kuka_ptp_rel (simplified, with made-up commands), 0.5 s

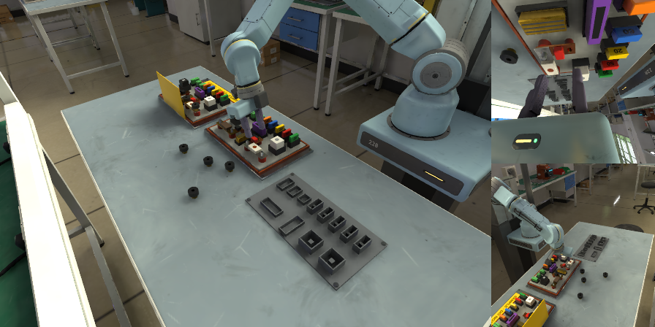R joints 69 50 54 105 -48 65 -120, 467 -227 86, -6 29 -96, -99 -15 1, 40. Torso joints 491. Base. Camera 871 320 533, -41 -64 -65, -81 58 -6

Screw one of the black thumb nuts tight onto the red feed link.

PTP_REL {A1 -16.30, A2 2.25, A3 -6.74, A4 -10.18, A5 -12.65, A6 -1.53, A7 4.48}
GRIP(33.1)
